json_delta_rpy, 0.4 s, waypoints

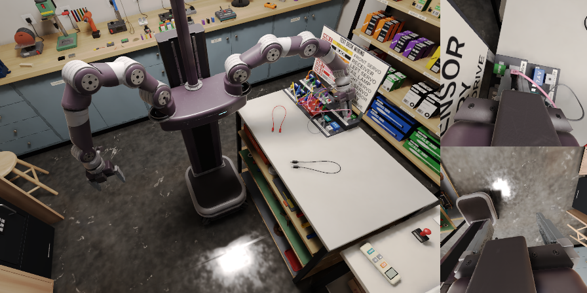R 238 -498 121, 0 0 -100, 0 -100 0, 94. L 287 713 81, 53 7 -84, 2 -100 -7, 15. Base. Camera 917 -177 978, -61 17 -78, 36 93 -8

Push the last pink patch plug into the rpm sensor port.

{"right": {"position": {"x": -0.3, "y": -0.4, "z": -0.2}, "rotation": {"roll": 0.1, "pitch": 0.0, "yaw": 0.0}}, "left": {"position": {"x": 0.3, "y": 0.3, "z": -0.9}, "rotation": {"roll": 0.2, "pitch": -0.4, "yaw": 0.1}, "grip": 0.32}, "base": {"forward": -0.1, "left": 0.0, "turn_left": 0.0}}
